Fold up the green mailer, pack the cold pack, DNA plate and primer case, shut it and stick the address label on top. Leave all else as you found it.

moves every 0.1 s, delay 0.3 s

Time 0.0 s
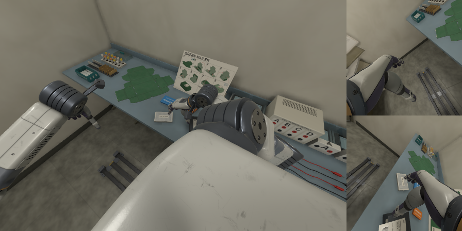C552 R509632350500600500417500556096t515488623i521606624m504606625r487607622l472604602e593608292 L413607329500600500583500444096t515512623i521394624m504394625r487393622l472396602e398576241 E444553

hold
B501500499
B505500496
B511500491
B516500487
B521500483
B527501479
B532502474
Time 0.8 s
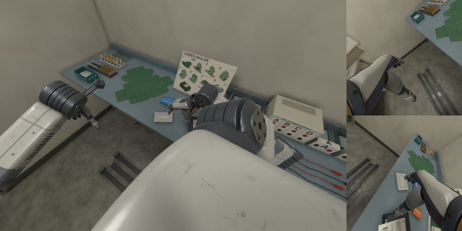C552 R509632350500600500417500556096t515488623i521606624m504606625r487607622l472604602e593608292 L413607329500600500583500444096t515512623i521394624m504394625r487393622l472396602e397576241 E444553

B537502471
B542503467
B546505464
B550506461
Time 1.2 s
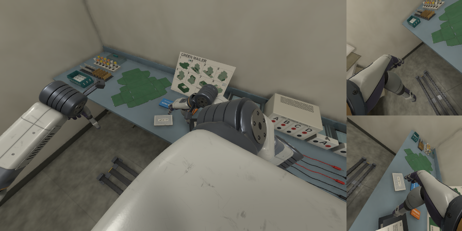C552 R509632350500600500417500556096t515488623i521606624m504606625r487607622l472604602e593608292 L413607329500600500583500444096t515512623i521394624m504394625r487393622l472396602e397576241 E444553

B554508458
B558511455
B562514453
B564517452
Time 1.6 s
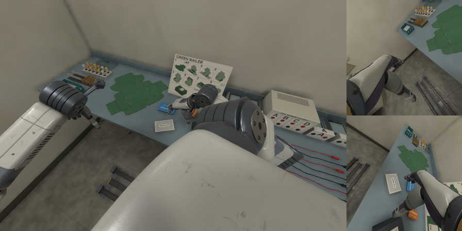C552 R509632350500600500417500556096t515488623i521606624m504606625r487607622l472604602e593608292 L413607329500600500583500444096t515512623i521394624m504394625r487393622l472396602e398576241 E444553

B565520451
B567523448
B567525448
B567528447
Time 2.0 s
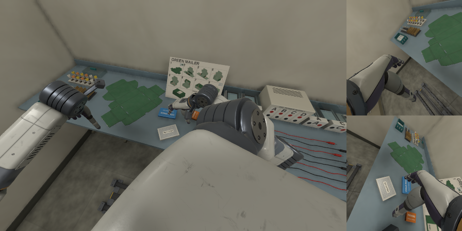C552 R509632350500600500417500556096t515488623i521606624m504606625r487607622l472604602e593608292 L413607329500600500583500444096t515512623i521394624m504394625r487393622l472396602e398576241 E444553

B567532447
B565535447
B564537447
B560538449
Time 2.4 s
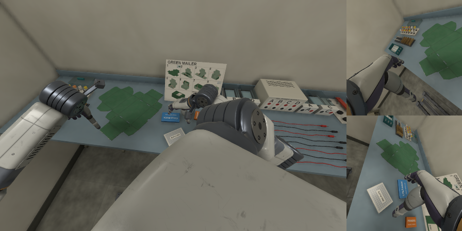C552 R509632350500600500417500556096t515488623i521606624m504606625r487607622l472604602e593608292 L413607329500600500583500444096t515512623i521394624m504394625r487393622l472396602e398576241 E444553

B556539450
B553540451
B549540454
B546540456
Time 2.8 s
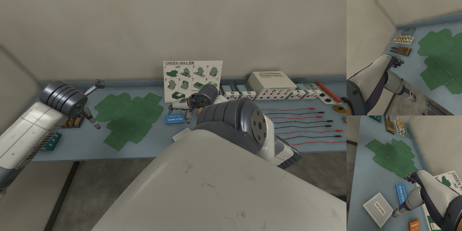C552 R509632350500600500417500556096t515488623i521606624m504606625r487607622l472604602e594608292 L413607329500600500583500444096t515512623i521394624m504394625r487393622l472396602e398576241 E444553

B541539458
B537537460
B532534464
B528532467
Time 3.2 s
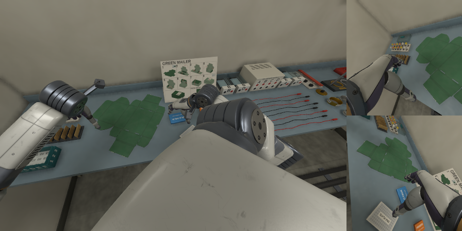C552 R509632350500600500417500556096t515488623i521606624m504606625r487607622l472604602e591608290 L413607329500600500583500443096t515512623i521394624m504394625r487393622l472396602e395576242 E444553

B525529470
B520525474
B516522478
B513518483
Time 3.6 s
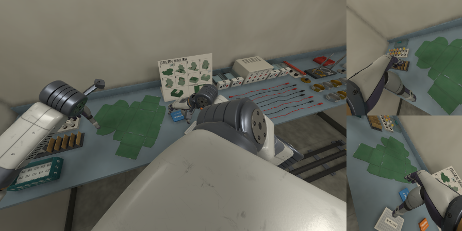C552 R509632350500600500417500556096t515488623i521606624m504606625r487607622l472604602e594608292 L413607329500600500583500443096t515512623i521394624m504394625r487393622l472396602e398576241 E444553

B510514487
B506509491
B503505495
hold
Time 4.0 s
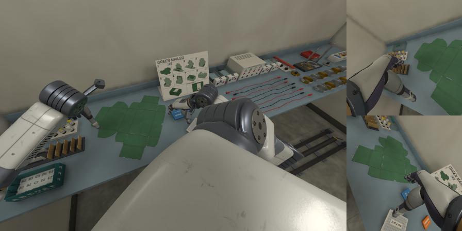C552 R509632350500600500417500557096t515488623i521606624m504606625r487607622l472604602e593608291 L413607329500600500583500444096t515512623i521394624m504394625r487393622l472396602e397576241 E444553

hold
hold
hold
hold
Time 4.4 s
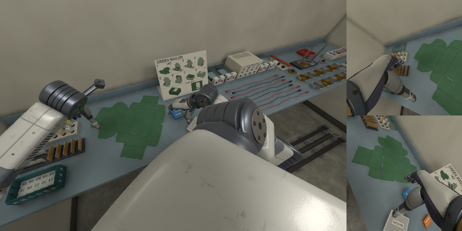C552 R509632350500600500417500556096t515488623i521606624m504606625r487607622l472604602e594608292 L413607329500600500583500443096t515512623i521394624m504394625r487393622l472396602e398576241 E444553

hold
R499501501
R496502503500500501500
R492505505500500503500
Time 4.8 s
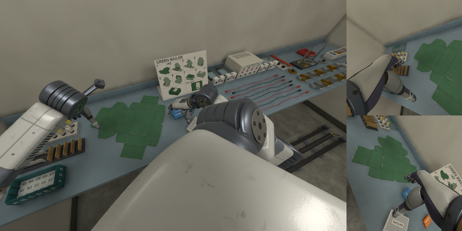C552 R509632350500600500417500556096t515488623i521606624m504606625r487607622l472604602e593608292 L413607329500600500583500444096t515512623i521394624m504394625r487393622l472396602e398576241 E444553

R487507507499499504500
R482510510499499505500e487513508
R477512513499499506500e482517510
R472514515498500507500e479518512
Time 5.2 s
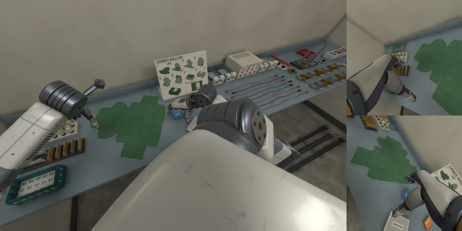C552 R507633351498600500417499556096t515488623i521606624m504606625r487607622l472604602e592609293 L413607329500600500583500444096t515512623i521394624m504394625r487393622l472396602e398576241 E444553

R466517516497500508500
R461519517497501508500
R456521518496502508500
R451522518495502508500e467518523
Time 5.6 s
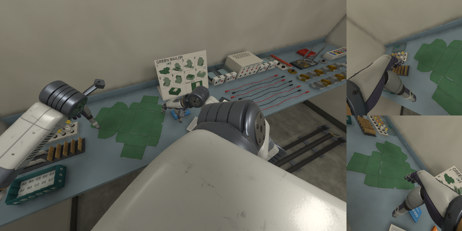C552 R498638356490599497417493556096t515488623i521606624m504606625r487607622l472604602e586615297 L413607329500600500583500444096t515512623i521394624m504394625r487393622l472396602e398576241 E444553

R447522517495502508500e465515525
R444522517496501507500e463512526 L500500500
R441521516497501506500e459510527
R439519516498501505500e457507529
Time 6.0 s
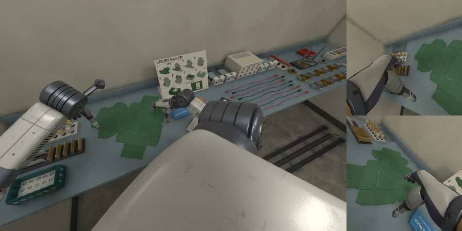C552 R482646362480598493419488557096t515488623i521606624m504606625r487607622l472604602e573623306 L413607329500600500583500444096t515512623i521394624m504394625r487393622l472396602e398576241 E444553

R439517516499501504500e457503530
R439515517501500503500e456498530
R442512517502500502500e456494530
R446509519504500501500e458491529
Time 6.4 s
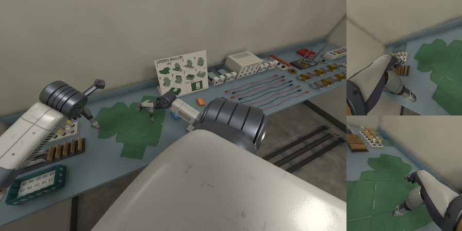C552 R455655370471595487421484559096t515488623i521606624m504606625r487607622l472604602e556627318 L413607329500600500583500444096t515512623i521394624m504394625r487393622l472396602e398576241 E444553

R450506522505501501500e459487529
R455503525507501500500e461483527
R461500529507502499500e463480526
R467497532508503499500e466478524
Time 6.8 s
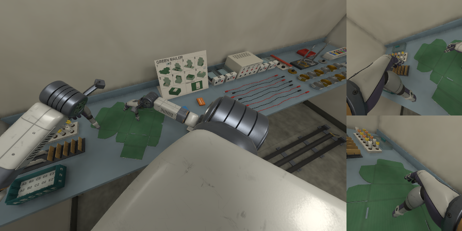C552 R431661378468594489421481559096t515488623i521606624m504606625r487607622l472604602e538624331 L413607329500600500583500444096t515512623i521394624m504394625r487393622l472396602e398576241 E444553

R473494536508504499500e470477523
R480492538508504499500e473476520
R486490540508505499500e477476518
R490487539508505499500e480476516
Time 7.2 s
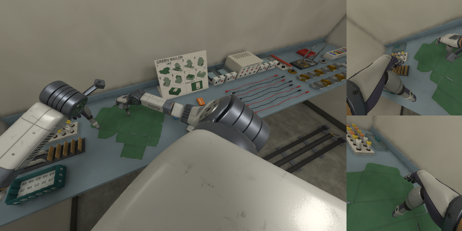C552 R416662388469595497422477558096t515488623i521606624m504606625r487607622l472604602e523616343 L413607329500600500583500444096t515512623i521394624m504394625r487393622l472396602e398576241 E444553

R494485538507505499500e483478514
R497485534507505500500e486481511
R499485530506505500500e489483509
R500487525505504500500e491486507
